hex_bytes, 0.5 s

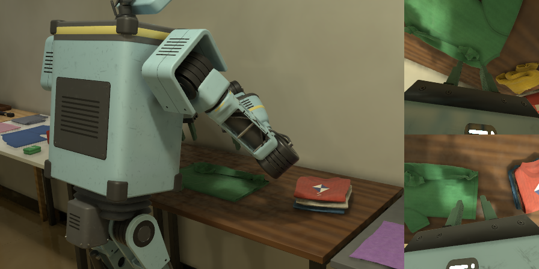R 126 460 1562, 23 93 27, 90 -10 -43, 40. L -72 459 1713, 23 94 24, -89 10 44, 40. Base. Camera 1408, -1 26 97, 100 5 0

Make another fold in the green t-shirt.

8D584E9AF89D71E44EA3B6D47C89B177C8AB44EA1E800800800
